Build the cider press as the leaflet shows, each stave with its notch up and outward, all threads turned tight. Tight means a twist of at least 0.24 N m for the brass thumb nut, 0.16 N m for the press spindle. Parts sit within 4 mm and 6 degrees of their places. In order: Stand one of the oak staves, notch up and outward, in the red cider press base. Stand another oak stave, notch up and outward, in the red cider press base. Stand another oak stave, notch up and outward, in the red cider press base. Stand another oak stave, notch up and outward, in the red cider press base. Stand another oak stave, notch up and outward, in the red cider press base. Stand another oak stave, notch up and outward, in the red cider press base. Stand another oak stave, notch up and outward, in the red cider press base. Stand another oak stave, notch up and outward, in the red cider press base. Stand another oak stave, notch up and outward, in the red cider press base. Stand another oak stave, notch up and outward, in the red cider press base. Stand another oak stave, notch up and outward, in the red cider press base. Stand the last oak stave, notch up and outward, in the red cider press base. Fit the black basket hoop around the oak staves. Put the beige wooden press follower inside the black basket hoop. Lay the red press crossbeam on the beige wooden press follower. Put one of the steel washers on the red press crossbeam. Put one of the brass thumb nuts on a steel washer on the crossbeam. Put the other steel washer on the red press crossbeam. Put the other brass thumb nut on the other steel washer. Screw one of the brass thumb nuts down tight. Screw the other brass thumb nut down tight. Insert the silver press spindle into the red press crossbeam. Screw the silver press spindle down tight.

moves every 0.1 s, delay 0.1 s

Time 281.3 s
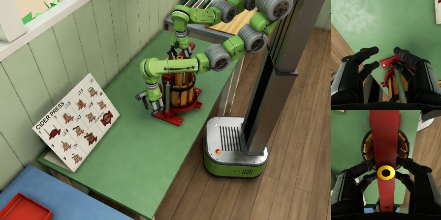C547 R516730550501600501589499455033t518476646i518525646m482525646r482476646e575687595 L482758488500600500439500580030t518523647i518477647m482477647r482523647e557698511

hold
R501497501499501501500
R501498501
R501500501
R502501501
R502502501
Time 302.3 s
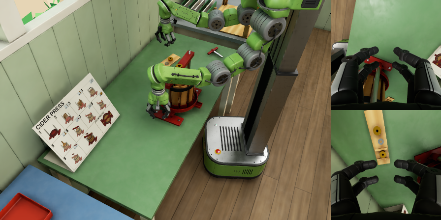C547 R498761632500600500567500426031t518476631i518523631m482524631r482476631e572719628 L490761482500600500400500506030t518523647i518477647m482477647r482523647e559719508

hold
R501497501 L501497500
R501491501e500484500 L501490501e499489500
R501482501e500476501 L501481501e499481500
R502476500e500473500 L502475500e499475500
R502474500e499474500 L502474500e499474500
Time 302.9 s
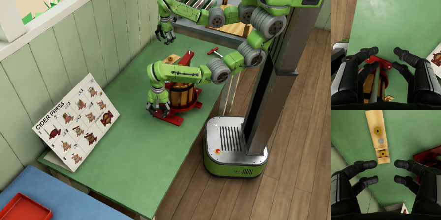C547 R498757632500600500567500426031t518476631i518523631m482524631r482476631e572713628 L489756482500600500400500506030t518523647i518477647m482477647r482523647e559714508

R501474500e498475500 L502474501e499475500
R501479500e498479500 L501478501e499479500
R501487501e498486500 L501486501e499486500
R501495501
hold
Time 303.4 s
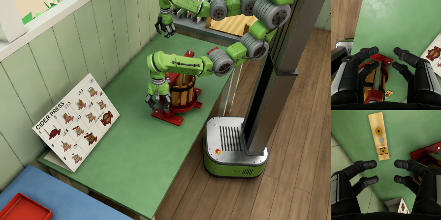C547 R498745632500600500567500426031t518476631i518523631m482524631r482476631e573701628 L490745482500600500400500506030t518523647i518477647m482477647r482523647e560703508

hold
hold
hold
B501500497
B505501488
B512502472
